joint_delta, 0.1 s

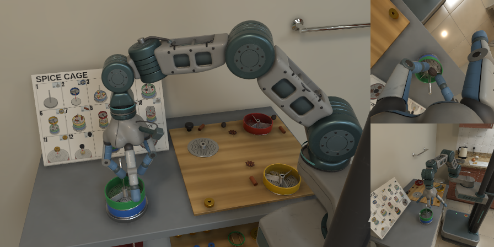R joints -3 -67 41 69 -19 72 -5, 343 462 163, -11 0 -99, -4 100 0, 26, tips 0 -22 157, 114 0 146, 0 23 157, -114 0 146. Torso joints 575. Base. Camera -318 449 744, 81 -16 -56, -20 -98 -1

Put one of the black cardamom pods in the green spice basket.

R477514550477529467487485t500503500i500500500m500496499r500500500 B500500500
